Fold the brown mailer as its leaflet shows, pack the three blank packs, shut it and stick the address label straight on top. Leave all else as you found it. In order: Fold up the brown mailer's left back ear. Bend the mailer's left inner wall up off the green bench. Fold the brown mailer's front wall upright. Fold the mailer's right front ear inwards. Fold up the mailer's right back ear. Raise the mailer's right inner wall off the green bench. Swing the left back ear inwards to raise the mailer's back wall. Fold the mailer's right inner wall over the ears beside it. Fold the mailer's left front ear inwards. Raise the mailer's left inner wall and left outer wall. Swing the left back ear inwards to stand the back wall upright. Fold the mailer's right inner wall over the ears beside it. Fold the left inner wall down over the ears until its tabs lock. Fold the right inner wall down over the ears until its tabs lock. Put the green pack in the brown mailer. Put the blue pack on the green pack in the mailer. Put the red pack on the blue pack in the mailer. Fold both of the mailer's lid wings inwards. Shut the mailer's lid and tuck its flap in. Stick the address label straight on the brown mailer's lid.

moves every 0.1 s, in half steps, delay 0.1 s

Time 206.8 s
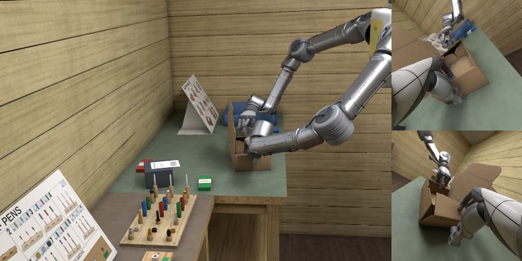C516 R553659778480586453463449422029t515519622i516582623m507547580r489543572e628566828 L552665713489597523513524404000t519458619i519436622m507451567r489453560e606600610

R494514489492480512500 Lt501483494
R497510492496490508500 Lt501483494
R500506496499498503500 Lt501483494
R501502497500500500500 Lt501483494
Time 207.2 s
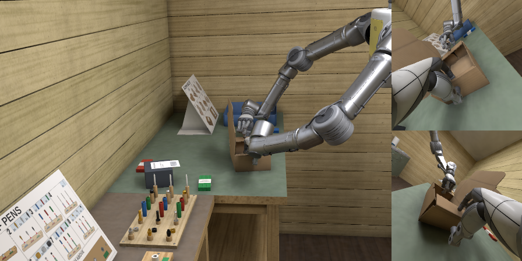C516 R551661776481582445478442421029t515519622i516582623m507547580r489543572e625575820 L552665713489597523513524404000t519458619i519436622m507451567r489453560e606600610

Ri500499500 Lt501483494
R500498487t500502500i500499500 Lt501483494
R495490457497500499500t501506500 Lt501483494
R492484439t501509500i500501500 Lt501483494
